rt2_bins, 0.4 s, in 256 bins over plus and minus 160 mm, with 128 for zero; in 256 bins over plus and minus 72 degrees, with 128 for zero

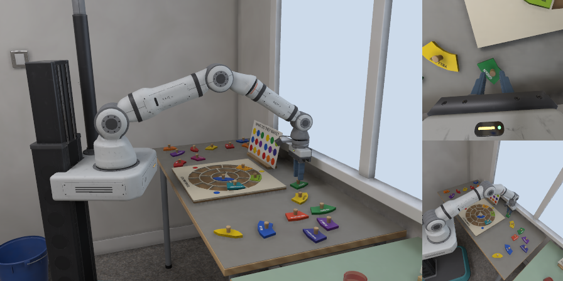R 742 172 45, -1 0 -100, -25 97 0, 30. Base. Camera 482 -1238 575, -6 96 -26, 100 6 -2

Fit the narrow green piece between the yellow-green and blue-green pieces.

0 128 128 113 128 128 128 185 128 128 128
